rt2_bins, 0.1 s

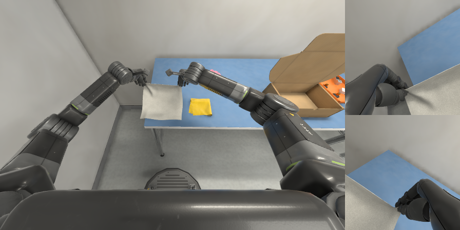R 615 -45 899, 14 15 -98, 99 0 14, 0, tips 15 49 124, 23 52 126, 3 47 126, -13 47 121, -28 49 109. L 617 169 900, 14 -15 -98, -99 1 -14, 0, tips 15 -50 123, 24 -55 127, 5 -43 124, -13 -47 122, -28 -49 109. Base. Head 0 54. Camera 84 1 1374, 55 0 -84, 0 -100 0

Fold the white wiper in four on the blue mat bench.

0 128 128 128 128 128 128 255 128 128 128 128 128 128 128 128 128 128 128 128 128 128 128 128 128 127 128 127 127 255 128 128 128 128 128 128 128 128 128 128 128 128 128 128 128 128 128 128 128 128
